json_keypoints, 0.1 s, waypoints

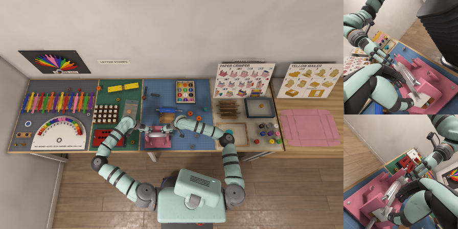R 485 127 135, 1 0 -100, 0 100 0, 31, tips 12 17 104, 20 61 105, 6 61 106. L 486 274 136, 1 -1 -100, 2 100 -1, 32, tips 12 -17 104, 20 -60 105, 5 -62 106. Base. Camera 111 99 1420, 37 0 -93, 0 -100 0
{"right": {"points": [484.4, 126.6, 255.4, 485.4, 101.3, 135.4, 485.5, 152.6, 135.5], "thumb": [12.0, 17.0, 104.3], "index": [20.4, 60.9, 105.3], "middle": [5.9, 61.0, 105.6]}, "left": {"points": [484.6, 274.6, 255.6, 486.4, 299.7, 135.4, 485.6, 248.1, 135.7], "thumb": [12.0, -16.9, 104.3], "index": [19.7, -60.4, 105.0], "middle": [5.4, -61.7, 105.5]}, "base": [0.0, 0.0, 0.000]}

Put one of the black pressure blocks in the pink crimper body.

{"right": {"points": [490.8, 98.9, 283.9, 490.4, 69.4, 164.1, 490.5, 127.0, 163.8], "thumb": [13.0, 14.1, 104.3], "index": [20.4, 64.4, 105.3], "middle": [5.1, 64.5, 105.5]}, "left": {"points": [498.7, 264.8, 282.8, 497.3, 298.2, 162.6, 502.7, 230.0, 163.1], "thumb": [13.0, -7.9, 104.3], "index": [19.7, -71.4, 105.0], "middle": [5.4, -71.7, 105.5]}}
